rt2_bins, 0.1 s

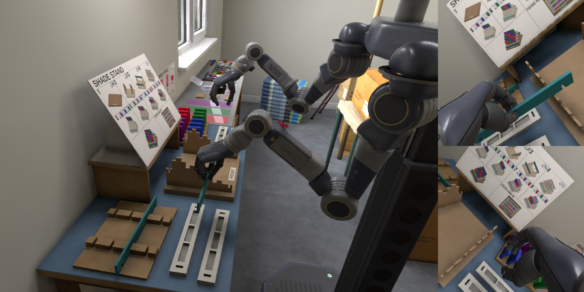R 502 -331 242, 0 0 -100, 98 21 0, 30, tips 15 24 124, 24 69 125, 6 69 125, -10 40 66, -21 39 60. L 494 79 149, 9 0 -100, -100 3 -9, 0, tips 15 -40 124, 25 -55 125, 6 -55 125, -9 -40 62, -19 -35 60. Base. Camera 391 799 644, 9 -88 -47, -99 -13 5

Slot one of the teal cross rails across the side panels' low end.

0 128 128 128 128 128 128 175 128 128 128 128 128 128 128 128 128 128 128 128 128 128 128 122 111 125 127 128 128 255 128 128 128 128 128 128 128 128 128 128 128 128 128 128 128 128 128 128
